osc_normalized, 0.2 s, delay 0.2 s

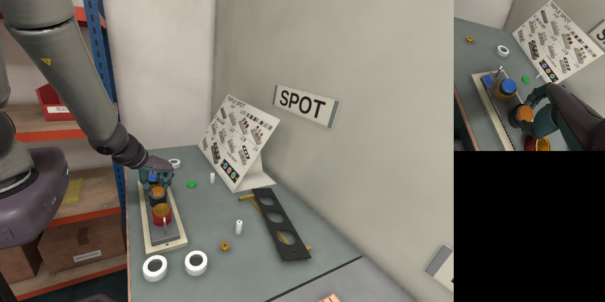R 366 76 83, 2 1 -100, 87 49 2, 29, tips 14 24 124, 24 68 125, 6 68 126, -10 43 56, -22 41 51. Base. Camera 320 -479 472, 40 81 -43, 91 -40 7

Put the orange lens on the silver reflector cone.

[0.025, 0.013, 0.046, -0.001, 0.001, -0.013, 0.17, -0.001, -0.032, 0.000, 0.001, 0.029, 0.002, 0.000, 0.031, 0.000, 0.000, 0.000, 0.000, 0.000, 0.000, 0.000, 0.000, 0.000, 0.000]
